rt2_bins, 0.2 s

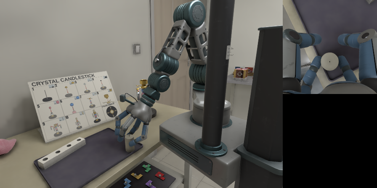R 233 300 69, 12 59 -80, 58 -70 -42, 53, tips 0 -36 157, 35 0 156, 0 36 157, -37 0 157. Base. Camera -323 558 421, 82 -51 -28, -54 -84 -4

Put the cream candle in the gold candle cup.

0 128 128 129 128 128 128 176 128 128 128 128 128 128 128 128 128 128 128 128 128 128 128
